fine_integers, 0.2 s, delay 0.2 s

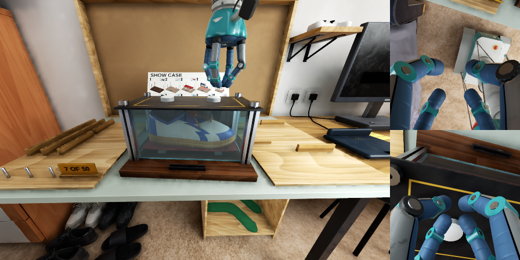R 490 -96 238, -1 0 -100, 63 77 0, 16, tips 0 -15 123, 14 0 123, 0 15 123, -14 0 123. L 364 332 312, 1 0 -100, 84 -54 1, 34, tips 0 24 123, 24 0 123, 0 -24 123, -23 0 123. Base. Head -5 23. Camera 170 -8 254, 92 -8 -39, -8 -100 0
48963,-9591,23819,-10561,-29495,-3,1586,0,-1460,12326,1422,0,12271,0,1466,12295,-1422,0,12266,36442,33243,31221,27476,15117,83,3398,0,2371,12320,2379,0,12330,0,-2367,12345,-2349,0,12325,0,0,0,-816,3997

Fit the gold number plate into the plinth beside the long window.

46359,-14383,24352,-10560,-29497,-3,6587,0,-4234,12284,4277,0,12270,0,4211,12292,-4276,0,12265,37564,32471,29404,25981,16835,-134,3586,0,2471,12320,2434,0,12328,0,-2399,12356,-2388,0,12357,38,0,0,-823,3999
